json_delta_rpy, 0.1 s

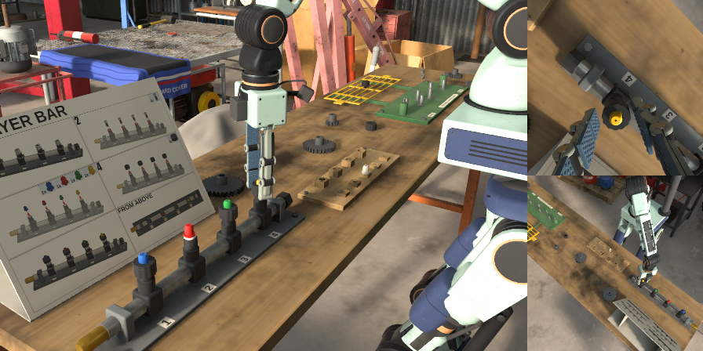R 375 318 109, 1 0 -100, -84 55 0, 43. Base. Camera -115 1066 528, 49 -77 -41, -84 -54 1

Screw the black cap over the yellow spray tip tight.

{"arm": {"rotation": {"roll": 0.0, "pitch": 0.0, "yaw": 12.0}}}
